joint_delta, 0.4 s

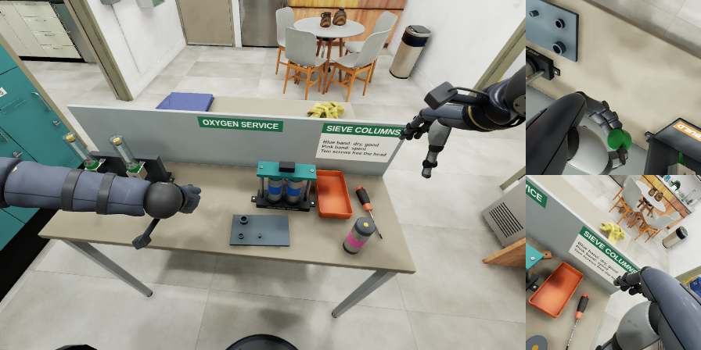R joints 65 63 -41 121 -115 93 -134, 504 -290 1202, 0 0 -100, 100 0 0, 96, tips 15 -12 123, 21 106 124, 4 106 125, -13 107 122, -28 104 102. L joints 93 55 -124 125 29 -70 -20, 497 299 998, 64 67 -38, -18 60 78, 24, tips 15 -27 124, 24 -66 125, 6 -67 125, -10 -42 56, -22 -42 51. Torso joints 805. Base. Camera 129 6 1515, 67 5 -74, 8 -100 0

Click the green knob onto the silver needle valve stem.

R499501500501500499500500 L480589503518422515299485t501482494i498510497m499510496r500501500l500500500 B500500500
